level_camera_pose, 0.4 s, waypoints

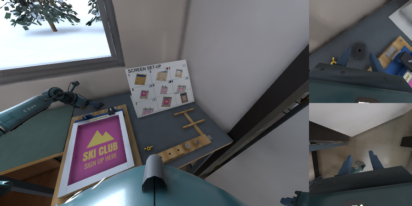R 489 515 8, 19 97 16, 64 1 -77, 50. L -394 457 492, 34 76 56, 86 -1 -52, 56. Base. Head 0 43. Camera 506, 0 68 73, 100 0 0
R622629252519597516564501423050 L401614373534576556586499448056 B500500500 E500500

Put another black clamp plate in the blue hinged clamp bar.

L404623378533576556586500448056
